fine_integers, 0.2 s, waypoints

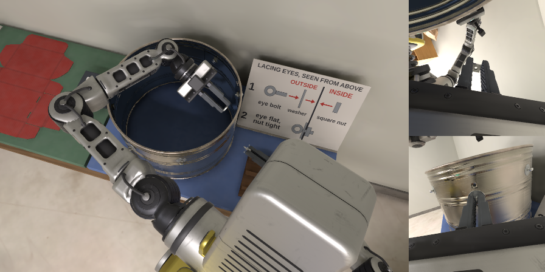R 369 155 193, -7 99 14, 100 7 0, 6. L 363 276 364, 5 -92 -40, 83 -19 53, 15. Base. Camera -7 46 1117, 32 25 -91, 64 -77 1
36903,15503,19341,-10590,-11349,-12223,603,36270,27592,36401,17737,9771,-5822,1508,0,0,0

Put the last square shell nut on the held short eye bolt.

36974,15458,19286,-10588,-11343,-12223,1,35135,30544,31401,12453,14719,-11644,104,-10,0,0
